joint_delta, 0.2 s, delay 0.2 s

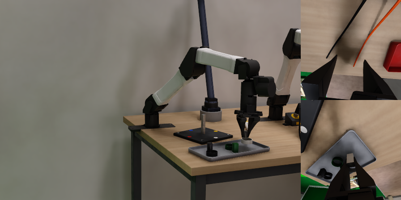R joints 31 50 49 76 98 47, 455 -52 50, 15 -7 -99, 29 96 -2, 17. L joints 1 27 73 82 89 -1, 397 294 115, -4 -1 -100, 4 100 -2, 75. Camera 2024 -848 509, -95 26 -19, 26 96 0

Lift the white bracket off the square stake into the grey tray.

R500503502484498480490
